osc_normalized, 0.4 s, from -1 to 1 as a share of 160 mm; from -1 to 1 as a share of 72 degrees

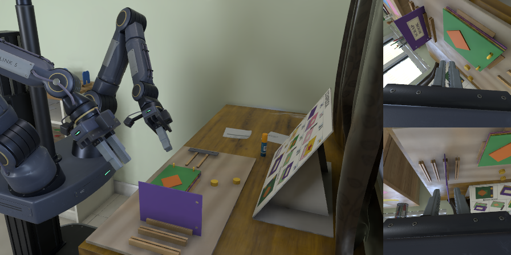R 438 -230 163, 64 0 -77, 0 100 0, 26. L 453 -7 112, 62 -57 -53, 7 72 -69, 6. Base. Camera 838 -817 510, -33 88 -35, 93 36 1

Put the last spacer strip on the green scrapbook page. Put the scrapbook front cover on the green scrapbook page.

[0.000, 0.000, 0.000, 0.000, 0.000, 0.000, 0.53, 0.100, 0.358, -0.025, 0.191, 0.098, -0.038, 0.86, 0.000, 0.000, 0.000]
